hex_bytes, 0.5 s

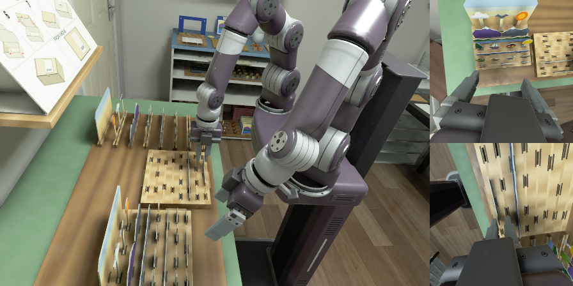R 37 593 749, 0 100 0, -100 0 -9, 16. L 69 471 408, -45 89 8, 18 0 98, 94. Base. Camera 675, 8 58 81, 99 -13 0

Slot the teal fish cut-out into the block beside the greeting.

27396687A800800800D31806807801800800800000800800800
